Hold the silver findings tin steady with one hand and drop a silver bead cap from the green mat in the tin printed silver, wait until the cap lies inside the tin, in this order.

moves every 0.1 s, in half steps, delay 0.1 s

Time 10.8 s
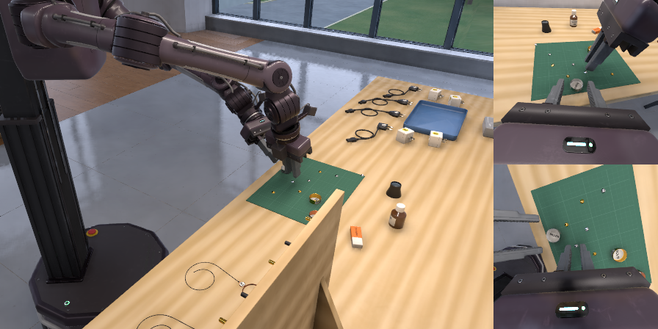C531 R528645473521596521571500429016e443552443 L522643489558550436426500433045e426599586

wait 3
L495496503
hold
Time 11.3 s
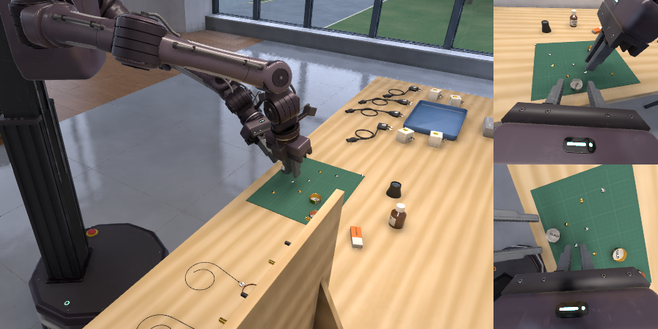C531 R528645472521596521571500429016e443552442 L522643489558550436426500433045e426599586

hold
hold
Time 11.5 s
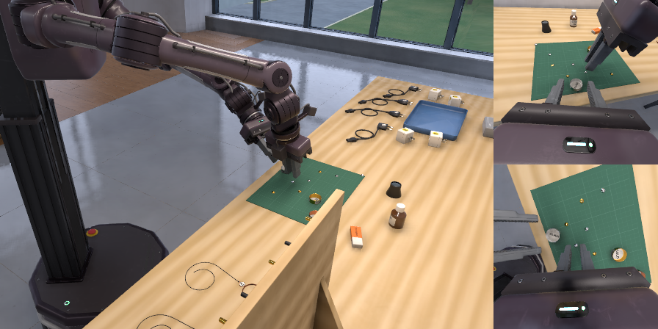C531 R528645472521596521571500429016e443552442 L522643490558550436426500433045e426599586

R499506503491500508500 L501504497
R502514506484500515500 L503510491
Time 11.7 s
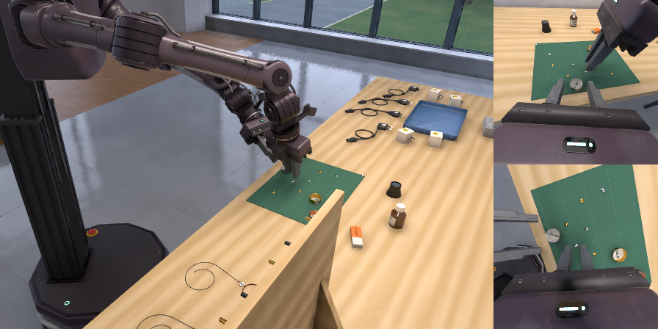C531 R527646472520596520571500429016e443552442 L522643489558550436426500433045e426599586

R504518509480500520500 L507514488
R502520506478500521500 L506518491
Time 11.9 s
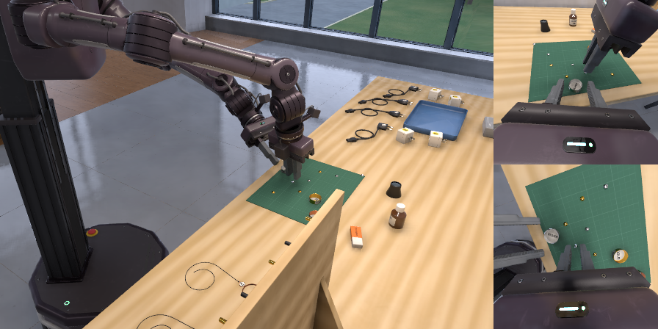C531 R528648473513598513571500429016e447553450 L523645488558550436426500433045e426598584

R499514506480500517500e526546640 L503514493
R498508504484500512500e508552616 L501508494
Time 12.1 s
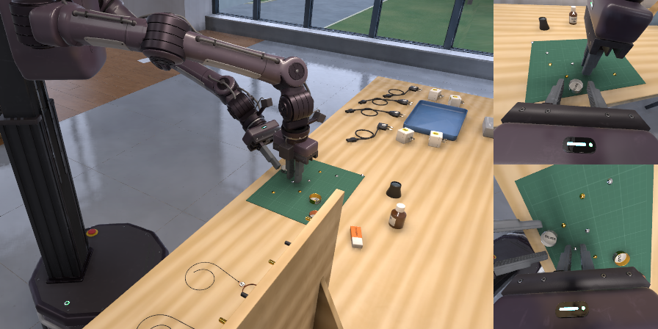C531 R529651473505600506571501429016e451556464 L524647487558550436426500433045e427597581

R496502505e499546572 L498506497500500500500
R493504504e497528528
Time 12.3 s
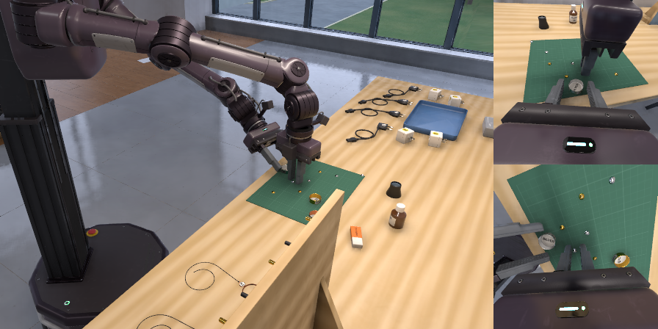C531 R530652474500600501571500429016e453561477 L525648486558550436426500433045e427596579

R492506498e499512506 L497502502
L497500502
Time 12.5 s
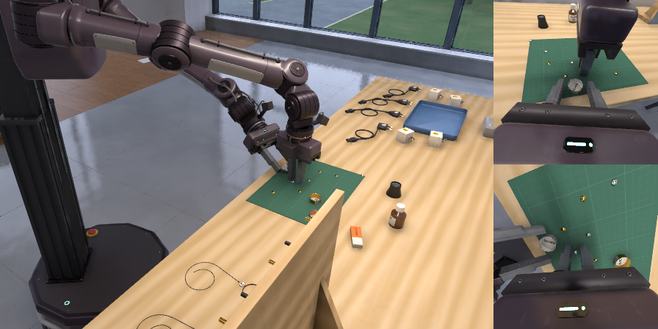C531 R530652474501600501571500429016e452564480 L525649486558550436426500433045e427596578

hold
L498498504500500500481
hold
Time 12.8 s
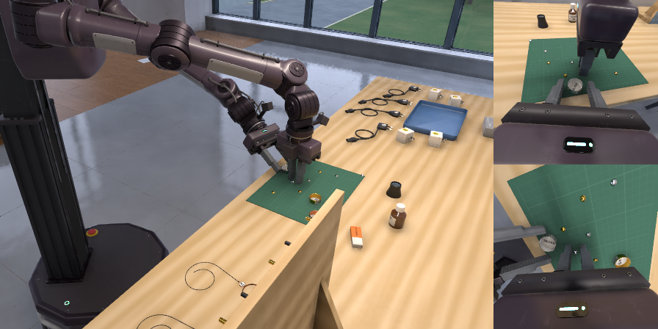C531 R530652474501600501571500429016e452564480 L524649486558550436426500433045e427596578

hold
hold
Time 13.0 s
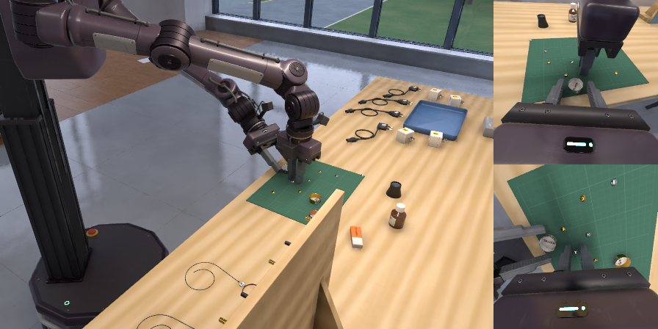C531 R530652474501600501571500429016e452564480 L525649486558550436426500433045e427596578

hold
hold
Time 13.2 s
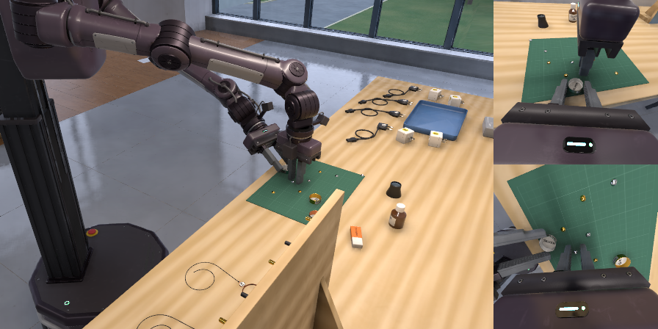C531 R530652474501600501571500429016e452564480 L525649486558550436426500433029e427596578

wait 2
R490502499500500500492
hold
L497496502
hold
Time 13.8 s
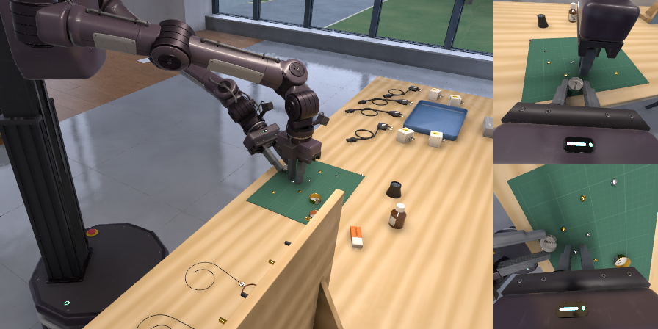C531 R530652474501600501571500429016e452564480 L525649486558550436426500433029e427596578

hold
hold
